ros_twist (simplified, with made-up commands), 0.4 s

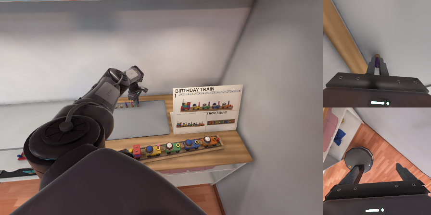R 264 -360 272, 0 0 -100, 0 -100 0, 110. L 470 636 42, 0 0 -100, -93 -36 0, 11. Base. Head 42 48. Camera 113 54 720, 49 45 -74, 67 -74 0

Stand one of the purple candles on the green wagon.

right_twist: {linear: {x: 0.000, y: 0.000, z: 0.000}, angular: {x: 0.00, y: 0.00, z: 0.00}}
right_gripper: {position: 0.110}
left_twist: {linear: {x: -0.001, y: 0.001, z: 0.052}, angular: {x: 0.00, y: 0.00, z: 0.00}}
left_gripper: {position: 0.007}
cmd_vel: {linear: {x: 0.000, y: 0.000}, angular: {z: 0.000}}
head: {pan: 0.00, tilt: 0.00}
